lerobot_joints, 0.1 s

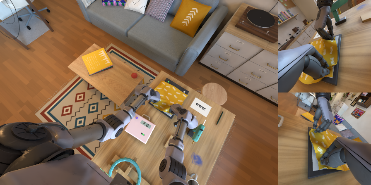R joints 18 -10 58 28 -55 -65, 507 -74 790, 0 6 -100, 58 81 5, 0, tips 14 42 125, 21 49 125, 5 47 125, -11 47 122, -28 48 109. L joints 18 -10 58 28 -56 -66, 504 79 790, -1 -5 -100, -56 83 -4, 0, tips 14 -35 125, 21 -49 125, 5 -47 126, -11 -47 122, -28 -48 109. Torso joints 612. Base. Camera 207 31 1699, 30 20 -93, 56 -83 0
{"right_j1.pos": 17.8, "right_j2.pos": -10.1, "right_j3.pos": 57.5, "right_j4.pos": 27.7, "right_j5.pos": -54.7, "right_j6.pos": -64.8, "right_grip.pos": 0, "right_thumb_x.pos": 13.7, "right_thumb_y.pos": 42.3, "right_thumb_z.pos": 125.0, "right_index_x.pos": 20.6, "right_index_y.pos": 49.1, "right_index_z.pos": 125.2, "right_middle_x.pos": 5.0, "right_middle_y.pos": 46.9, "right_middle_z.pos": 125.4, "right_ring_x.pos": -10.8, "right_ring_y.pos": 47.3, "right_ring_z.pos": 122.1, "right_little_x.pos": -28.3, "right_little_y.pos": 48.3, "right_little_z.pos": 109.4, "left_j1.pos": 17.8, "left_j2.pos": -9.6, "left_j3.pos": 57.8, "left_j4.pos": 28.2, "left_j5.pos": -56.2, "left_j6.pos": -65.8, "left_grip.pos": 0, "left_thumb_x.pos": 14.2, "left_thumb_y.pos": -34.8, "left_thumb_z.pos": 124.7, "left_index_x.pos": 20.6, "left_index_y.pos": -49.1, "left_index_z.pos": 125.1, "left_middle_x.pos": 5.0, "left_middle_y.pos": -47.2, "left_middle_z.pos": 125.7, "left_ring_x.pos": -10.8, "left_ring_y.pos": -47.3, "left_ring_z.pos": 122.0, "left_little_x.pos": -28.3, "left_little_y.pos": -48.4, "left_little_z.pos": 109.3, "t1.pos": 611.5, "forward.pos": 0.0, "left.pos": 0.0, "turn_left.pos": 0.0}

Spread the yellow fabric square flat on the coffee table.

{"right_j1.pos": 17.6, "right_j2.pos": -10.1, "right_j3.pos": 57.3, "right_j4.pos": 27.9, "right_j5.pos": -54.5, "right_j6.pos": -65.1, "right_grip.pos": 0, "right_thumb_x.pos": 16.3, "right_thumb_y.pos": 59.5, "right_thumb_z.pos": 118.9, "right_index_x.pos": 19.6, "right_index_y.pos": 39.3, "right_index_z.pos": 121.5, "right_middle_x.pos": 5.0, "right_middle_y.pos": 42.8, "right_middle_z.pos": 123.0, "right_ring_x.pos": -10.4, "right_ring_y.pos": 48.0, "right_ring_z.pos": 122.0, "right_little_x.pos": -28.4, "right_little_y.pos": 48.3, "right_little_z.pos": 109.4, "left_j1.pos": 17.7, "left_j2.pos": -9.5, "left_j3.pos": 57.6, "left_j4.pos": 28.6, "left_j5.pos": -56.1, "left_j6.pos": -66.0, "left_grip.pos": 0, "left_thumb_x.pos": 16.3, "left_thumb_y.pos": -52.2, "left_thumb_z.pos": 118.9, "left_index_x.pos": 19.5, "left_index_y.pos": -39.8, "left_index_z.pos": 121.1, "left_middle_x.pos": 5.0, "left_middle_y.pos": -42.4, "left_middle_z.pos": 123.4, "left_ring_x.pos": -10.4, "left_ring_y.pos": -48.0, "left_ring_z.pos": 122.0, "left_little_x.pos": -28.4, "left_little_y.pos": -48.3, "left_little_z.pos": 109.3, "t1.pos": 611.0, "forward.pos": 0.0, "left.pos": 0.0, "turn_left.pos": 0.0}
